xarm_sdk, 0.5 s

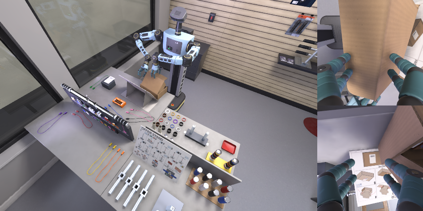R 454 -201 896, 77 15 -62, -7 99 14, 58, tips 19 -37 131, 19 37 131, -19 37 131, -19 -37 131. L 431 -13 986, 0 0 -100, 100 -1 0, 75, tips 19 46 131, 19 -46 131, -19 -46 131, -19 46 131. Base. Camera 1385 678 1930, -51 -34 -79, -58 81 3
right.set_servo_cartesian([454.4, -200.8, 895.7, 167.2, 50.2, 174.4])
right.set_gripper_position(441)
right.move_thumb(18.8, -37.4, 130.9)
right.move_index(18.6, 36.8, 131.2)
right.move_middle(-18.6, 36.9, 131.3)
right.move_ring(-18.6, -37.1, 131.2)
left.set_servo_cartesian([430.6, -12.6, 985.5, -179.9, -0.1, 89.7])
left.set_gripper_position(574)
left.move_thumb(18.6, 45.8, 131.2)
left.move_index(18.6, -45.8, 131.0)
left.move_middle(-18.6, -45.7, 131.4)
left.move_ring(-18.6, 45.9, 130.8)
base.move(0.0, 0.0, 0.0)

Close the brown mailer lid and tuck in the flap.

right.set_servo_cartesian([473.1, -177.2, 874.0, 153.9, 9.7, 176.7])
right.set_gripper_position(445)
right.move_thumb(18.8, -37.5, 130.5)
right.move_index(18.6, 37.2, 131.1)
right.move_ring(-18.6, -37.4, 131.2)
left.set_servo_cartesian([430.7, -12.5, 985.2, -180.0, -0.1, 89.7])
left.set_gripper_position(576)
left.move_thumb(18.6, 46.3, 130.9)
left.move_index(18.6, -45.5, 130.6)
left.move_middle(-18.6, -44.8, 131.7)
left.move_ring(-18.6, 46.6, 130.8)
base.move(0.0, -0.1, 0.0)
